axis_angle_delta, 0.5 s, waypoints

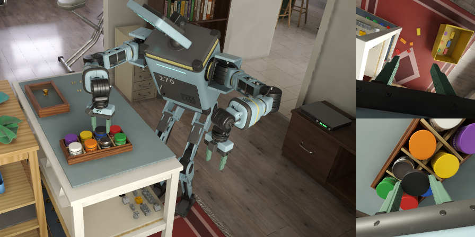R 625 -85 111, 0 1 -100, 31 -95 -1, 52. L 549 435 117, 0 0 -100, 32 95 -1, 62. Base. Camera 1720 802 1072, -76 -36 -53, -48 87 9

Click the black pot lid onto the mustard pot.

right position: 1.0 3.0 -0.3; rotation: 0.30 -0.95 0.03 0.3; gripper: 4.2
left position: 0.0 0.0 0.0; rotation: -0.76 -0.64 -0.14 0.1
base: 0.0 0.0 0.0
